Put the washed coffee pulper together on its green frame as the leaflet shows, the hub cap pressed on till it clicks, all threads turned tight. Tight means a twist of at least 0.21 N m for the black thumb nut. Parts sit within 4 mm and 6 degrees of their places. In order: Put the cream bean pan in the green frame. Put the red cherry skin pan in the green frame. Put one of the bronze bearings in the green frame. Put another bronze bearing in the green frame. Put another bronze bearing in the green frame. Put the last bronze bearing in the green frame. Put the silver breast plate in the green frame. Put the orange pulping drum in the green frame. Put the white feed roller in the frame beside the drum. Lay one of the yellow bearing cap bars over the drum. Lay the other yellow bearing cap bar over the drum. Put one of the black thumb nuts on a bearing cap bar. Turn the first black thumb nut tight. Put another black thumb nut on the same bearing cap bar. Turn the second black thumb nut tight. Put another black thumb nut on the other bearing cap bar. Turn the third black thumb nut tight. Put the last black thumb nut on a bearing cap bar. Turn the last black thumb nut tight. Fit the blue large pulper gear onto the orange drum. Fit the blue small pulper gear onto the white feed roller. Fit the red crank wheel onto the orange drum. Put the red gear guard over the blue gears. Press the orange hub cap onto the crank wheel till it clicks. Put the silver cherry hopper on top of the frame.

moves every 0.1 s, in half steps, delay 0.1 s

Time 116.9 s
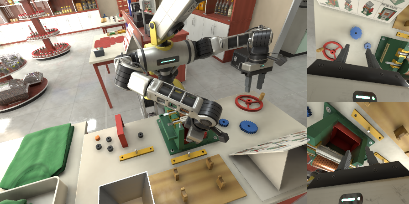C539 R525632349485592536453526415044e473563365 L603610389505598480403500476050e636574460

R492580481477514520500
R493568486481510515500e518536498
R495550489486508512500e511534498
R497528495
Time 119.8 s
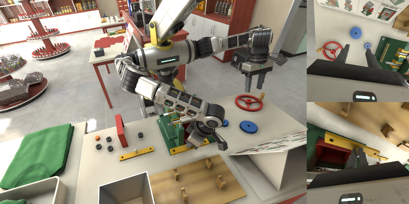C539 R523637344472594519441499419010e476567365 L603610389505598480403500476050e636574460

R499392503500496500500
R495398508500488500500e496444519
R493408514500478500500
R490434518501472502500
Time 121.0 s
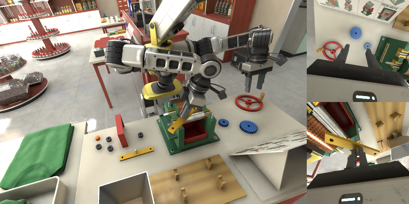C539 R517607356465594500499499400010e467545371 L603610389505598480403500476050e636574460

R491496523502462499500
R489496524500464500500e483484506
R489498524500464500500e483484506
R489498524501464502500
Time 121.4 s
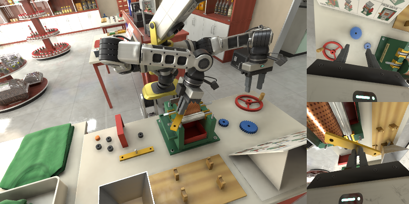C539 R515606361467594490528499404010e462542372 L603610389505598480403500476050e636574460

R492498524501464502500
R492498524500462500500
R492496524502462499500
R491498523500464500500
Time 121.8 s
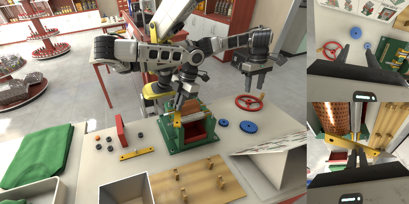C539 R512606367472594480557500418010e457541372 L603610389505598480403500476050e636574460

R492500524500464500500
R492506524500464500500
R493514522500468500500
R494524516501476502500
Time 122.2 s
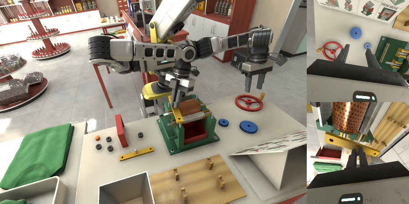C539 R511608372478594473577499436010e454541372 L603610389505598480403500476050e636574460

R497528509501486502500
R499518506e502502499
Re499496503
R500498500500500500500
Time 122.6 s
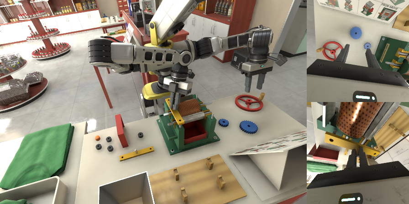C539 R510612373480594473581500441010e454542371 L603610389505598480403500476050e636574460

R500498500
hold
R500502500
R500508500499498498500
R501510502
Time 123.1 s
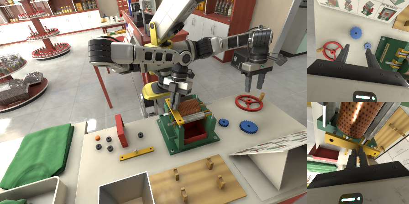C539 R510613373480594472581500441010e454543371 L603610389505598480403500476050e636574460

R501508502498498501500
R502508499
R500510500
R500510500
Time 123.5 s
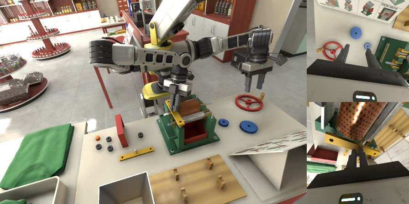C539 R510615373480594471582500442010e454543371 L603610389505598480403500476050e636574460

R500510500
R500510500
R501508502
R501508502
